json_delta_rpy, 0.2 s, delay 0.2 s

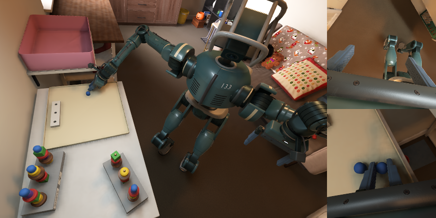R 336 -632 21, 43 -48 -77, -75 -67 0, 23. L 300 292 320, 0 0 -100, 0 -100 0, 110. Base. Camera 753 79 778, -60 -26 -76, -57 80 17

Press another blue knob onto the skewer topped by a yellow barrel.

{"right": {"position": {"x": 0.2, "y": 0.0, "z": 12.9}, "grip": 0.00}}
